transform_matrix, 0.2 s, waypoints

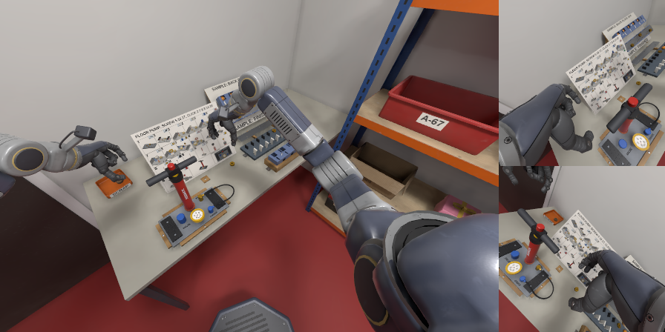R 603 -94 1099, 0 0 -100, 77 63 0, 63, tips 15 8 124, 24 86 126, 6 85 125, -10 41 65, -21 39 59. L 579 220 1083, 1 -34 -94, -100 -4 0, 41, tips 15 -8 117, 15 -86 118, 6 -44 74, -10 -40 66, -21 -39 60. Base. Camera 110 -23 1499, 64 -21 -74, -31 -95 0
right matrix: -0.634 0.773 0.000 0.603 0.773 0.634 0.000 -0.094 0.000 0.000 -1.000 1.099; gripper: 0.063; thumb: 0.015 0.008 0.124; index: 0.024 0.086 0.126; middle: 0.006 0.085 0.125; ring: -0.010 0.041 0.065; little: -0.021 0.039 0.059
left matrix: 0.034 -0.999 0.015 0.579 -0.938 -0.037 -0.344 0.220 0.344 -0.002 -0.939 1.083; gripper: 0.041; thumb: 0.015 -0.008 0.117; index: 0.015 -0.086 0.118; middle: 0.006 -0.044 0.074; ring: -0.010 -0.040 0.066; little: -0.021 -0.039 0.060
base: 0.000 0.000 0.000

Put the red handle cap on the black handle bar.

right matrix: -0.634 0.773 -0.001 0.603 0.773 0.634 0.000 -0.095 0.001 0.000 -1.000 1.099; thumb: 0.016 0.007 0.124; index: 0.023 0.086 0.126; middle: 0.006 0.086 0.125; little: -0.021 0.040 0.059
left matrix: 0.034 -0.999 0.013 0.578 -0.939 -0.036 -0.341 0.235 0.341 -0.001 -0.940 1.085; thumb: 0.015 -0.009 0.117; index: 0.015 -0.085 0.119; ring: -0.010 -0.040 0.065; little: -0.021 -0.039 0.059
